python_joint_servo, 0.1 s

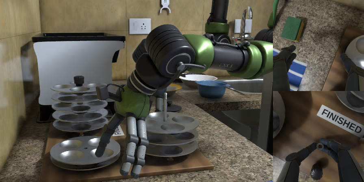R joints -18 -1 96 43 -85 73, 473 -2 884, 30 16 -94, 47 -88 0, 6, tips 0 -11 144, 12 12 146, -12 13 146. L joints 16 16 83 35 -79 76, 651 331 931, 39 21 -90, 23 -97 -13, 120, tips 0 69 145, 12 -68 147, -12 -68 147. Torso joints 735. Camera 769 871 1188, -28 -93 -22, -96 29 0
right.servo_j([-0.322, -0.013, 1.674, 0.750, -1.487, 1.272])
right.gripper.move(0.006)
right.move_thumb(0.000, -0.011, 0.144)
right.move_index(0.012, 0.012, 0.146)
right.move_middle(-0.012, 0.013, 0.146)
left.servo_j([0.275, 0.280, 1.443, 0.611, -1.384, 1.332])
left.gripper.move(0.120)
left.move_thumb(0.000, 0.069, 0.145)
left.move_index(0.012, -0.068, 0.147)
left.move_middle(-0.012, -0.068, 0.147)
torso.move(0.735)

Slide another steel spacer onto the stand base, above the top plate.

right.servo_j([-0.322, -0.014, 1.692, 0.749, -1.499, 1.284])
right.gripper.move(0.000)
right.move_thumb(0.000, -0.003, 0.141)
right.move_index(0.012, 0.004, 0.143)
right.move_middle(-0.012, 0.005, 0.143)
left.gripper.move(0.121)
left.move_thumb(0.000, 0.070, 0.145)
